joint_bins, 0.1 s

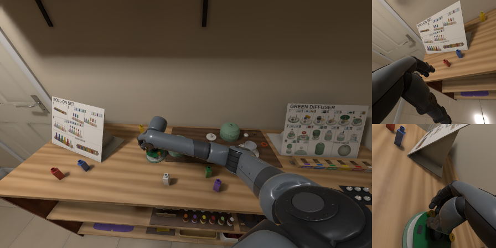R joints 44 32 -48 91 40 -63 24, 647 -43 65, -1 -2 -100, 85 52 -2, 18, tips 16 30 123, 25 65 125, 6 64 124, -13 41 65. L joints -6 57 37 135 66 -99 20, 427 428 291, 0 1 -100, -100 0 0, 96, tips 17 13 122, 29 -106 123, 6 -107 125, -18 -107 121. Torso joints 705. Base. Head -25 38. Camera 128 -37 612, 71 -33 -62, -43 -90 0

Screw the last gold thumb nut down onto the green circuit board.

136 129 130 115 166 128 73 49 128 128 128 128 128 128 128 128 128 128 128 128 128 128 128 128 128 128 128 255 128 128 128 128 128 128 128 128 128 128 128 128 128 128 128 128 128 128
